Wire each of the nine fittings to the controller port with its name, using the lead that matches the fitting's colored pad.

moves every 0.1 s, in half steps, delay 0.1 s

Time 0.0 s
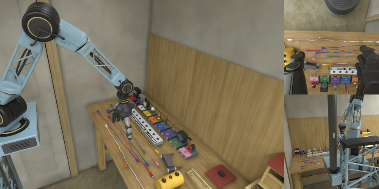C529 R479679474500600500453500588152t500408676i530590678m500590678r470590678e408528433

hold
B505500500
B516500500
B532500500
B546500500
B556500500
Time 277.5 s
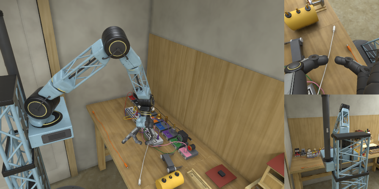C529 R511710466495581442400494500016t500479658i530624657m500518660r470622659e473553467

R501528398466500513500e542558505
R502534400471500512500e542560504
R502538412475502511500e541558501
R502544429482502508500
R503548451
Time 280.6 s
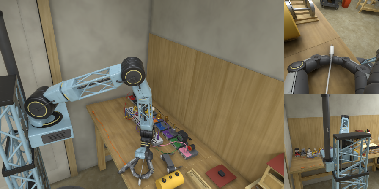C529 R507741435486564424401485506000t500485658i530624657m500509660r470621660e492586467

Rt500504500m500499500
Rt500504498m500492496r500503497
Rt500512492i500494505m500478485r500500499
Rt500520485i500493506m500466472r500497503
Rt500523483i500492506m500463467r500494505
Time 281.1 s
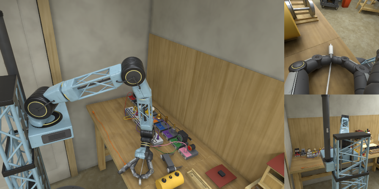C529 R507741435486564424401485506000t500487658i530622659m500508661r470618662e492586467

Ri500492506r500494505
R498500500t500521485i500492506m500467472r500493505
R500494500500500502500t500519487i500492505m500469475
R500486500t500518488i500492505m500471477
R500480500t500517489i500492505m500472479r500496502
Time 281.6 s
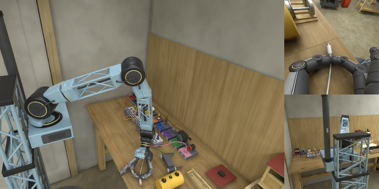C529 R507741435485563424402483506000t500488657i530609669m500506661r470612667e491585466

R498472500i500493504m500471478r500497502
R500464500t500516489i500492504m500473480r500494503
R500450500t500513491i500492504m500478484r500492505
R500434500t500512493i500493504m500480486r500492504
R498440500i500495502r500493504
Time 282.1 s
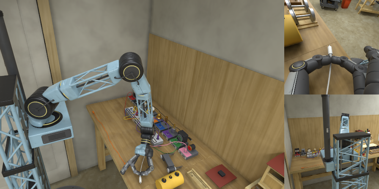C529 R507731435485564424402484506000t500488658i530598675m500506661r470604672e487575466

R500466500
Rt500514491i500499500m500478484r500496502
Rt500512492m500480486
hold
Rr500498500
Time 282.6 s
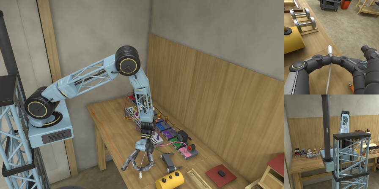C529 R507725435485563424402484506000t500488658i530594676m500506661r470597676e485572465

hold
R500494502
R497464512502500498500e483468494
R496432528503498495500e464440496
R494416554507496489500t500514491m500478484
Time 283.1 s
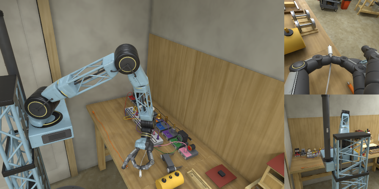C529 R506718437486565425401485505000t500488658i530594676m500506661r470595676e482566465

R490424578511496488500t500512492m500480486
R490442598515498487500t500515490m500476482
R488458606517498488500t500517489m500473479
R489470610520500486500t500519486m500470475
R491476613524502487500t500521485m500467472e466464513
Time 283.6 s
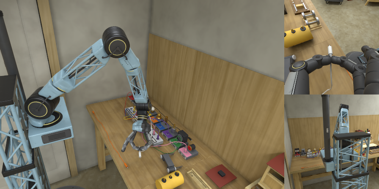C529 R504705461497575434400497501000t500488658i530594676m500506661r470595676e469549471

R491482611525506487500t500523483m500464468e472470506
R491486611528508486500t500524482m500463466e472472504
R493488613530512486500t500524481
R493488613532512485500
R495488612534514485500
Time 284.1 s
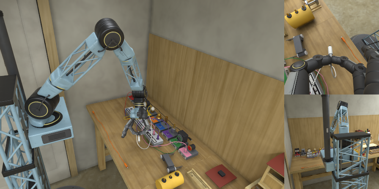C529 R502701490503588453401508509000t500489658i530594676m500506661r470595676e462542473

R493488611536516486500
R495488612536518488500
R495488610536518488500
R495490610538518488500
R493490609537518490500
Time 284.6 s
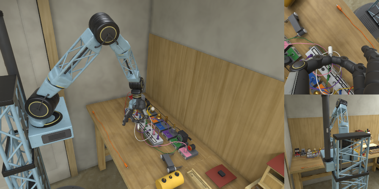C529 R501698519509597480405515528000t500489658i530594676m500506661r470595676e456538476

R493492611535520490500
R495492612535520490500
R493492613535520490500
R491492611535518490500
R491494611533518491500
